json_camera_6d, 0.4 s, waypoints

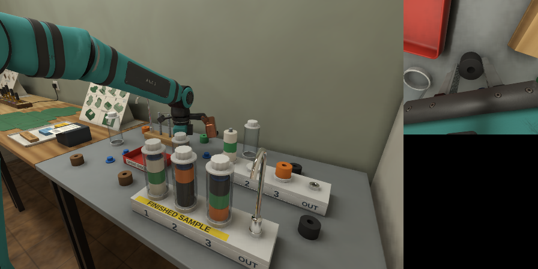R -79 69 818, 1 93 37, 4 -37 93, 43. Camera 396, -1 -93 -37
{"arm": {"position": [-0.079, 0.069, 0.818], "rotation": [-0.999, -0.010, 0.044, 0.045, -0.369, 0.928], "gripper": 0.043}}

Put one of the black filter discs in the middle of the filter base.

{"arm": {"position": [-0.078, 0.047, 0.810], "rotation": [-0.999, -0.004, 0.046, 0.044, -0.376, 0.926], "gripper": 0.033}}
